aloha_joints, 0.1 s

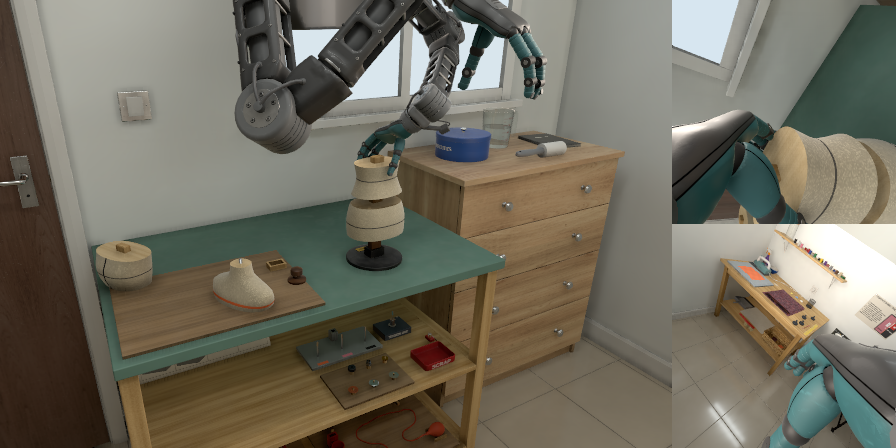R joints 14 26 -12 136 14 -109 40, 456 -232 553, 2 7 -100, 97 -25 0, 96, tips 15 -12 123, 21 106 124, 4 106 125, -13 107 122. L joints 34 56 -95 122 -101 80 26, 92 172 276, -25 -42 -87, 86 -50 -1, 94, tips 16 7 124, 21 -105 124, 4 -98 126, -13 -100 122. Torso joints 688. Base. Camera 600 -1057 649, -43 82 -38, 89 46 -1
[0.592, 0.972, -1.658, 2.130, -1.762, 1.401, 0.462, 0.98, 0.016, 0.007, 0.124, 0.021, -0.105, 0.124, 0.004, -0.098, 0.126, -0.013, -0.100, 0.122, 0.246, 0.453, -0.208, 2.381, 0.241, -1.900, 0.702, 1.00, 0.015, -0.012, 0.123, 0.021, 0.106, 0.124, 0.004, 0.106, 0.125, -0.013, 0.107, 0.122, 0.688, 0.000, 0.000, 0.000]

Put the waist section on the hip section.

[0.590, 0.966, -1.661, 2.127, -1.770, 1.398, 0.455, 0.82, 0.017, -0.028, 0.126, 0.020, -0.078, 0.128, 0.004, -0.096, 0.126, -0.012, -0.096, 0.123, 0.245, 0.454, -0.208, 2.381, 0.241, -1.900, 0.702, 1.00, 0.015, -0.012, 0.123, 0.021, 0.106, 0.124, 0.004, 0.106, 0.125, -0.013, 0.107, 0.122, 0.688, 0.000, 0.000, 0.000]
